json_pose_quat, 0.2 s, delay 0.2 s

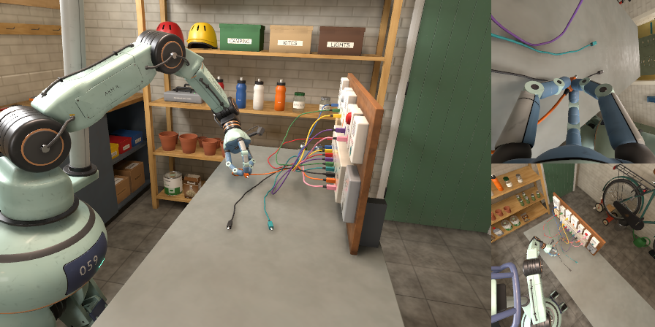R 367 386 76, 44 -66 -61, -57 -73 38, 5, tips 0 -13 146, 4 2 145, -11 8 146. Base. Camera 563 -560 477, -19 91 -36, 98 21 3
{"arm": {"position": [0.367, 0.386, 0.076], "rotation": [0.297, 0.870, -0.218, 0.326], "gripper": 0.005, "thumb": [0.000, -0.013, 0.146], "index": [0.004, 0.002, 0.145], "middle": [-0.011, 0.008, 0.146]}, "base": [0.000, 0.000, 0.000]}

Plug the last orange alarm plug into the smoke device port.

{"arm": {"position": [0.421, 0.418, 0.148], "rotation": [0.253, 0.892, -0.092, 0.363], "gripper": 0.000, "thumb": [0.000, -0.007, 0.143], "index": [0.003, 0.001, 0.144], "middle": [-0.005, 0.001, 0.142]}}
